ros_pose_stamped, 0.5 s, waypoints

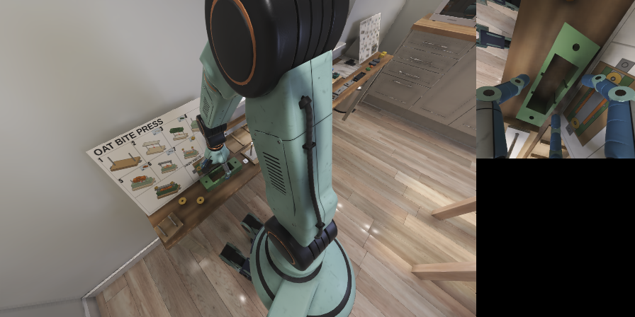R 311 -103 50, -1 0 -100, 97 -25 -1, 92, tips 0 -54 147, 47 27 146, -47 27 147. Base. Camera 27 151 628, 35 -48 -81, -81 -59 0
pose: {position: {x: 0.3111, y: -0.1028, z: 0.0500}, orientation: {x: -0.791, y: -0.612, z: 0.001, w: 0.004}}
gripper: {position: 0.0922}
thumb: {thumb_x: 0.0000, thumb_y: -0.0543, thumb_z: 0.1467}
index: {index_x: 0.0467, index_y: 0.0269, index_z: 0.1462}
middle: {middle_x: -0.0468, middle_y: 0.0274, middle_z: 0.1467}
base: {forward: 0.0000, left: 0.0000, turn_left: 0.000}

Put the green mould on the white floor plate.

pose: {position: {x: 0.3108, y: -0.1028, z: 0.0335}, orientation: {x: -0.791, y: -0.612, z: 0.000, w: 0.003}}
gripper: {position: 0.0923}
thumb: {thumb_x: 0.0000, thumb_y: -0.0546, thumb_z: 0.1468}
index: {index_x: 0.0469, index_y: 0.0272, index_z: 0.1461}
middle: {middle_x: -0.0468, middle_y: 0.0280, middle_z: 0.1464}
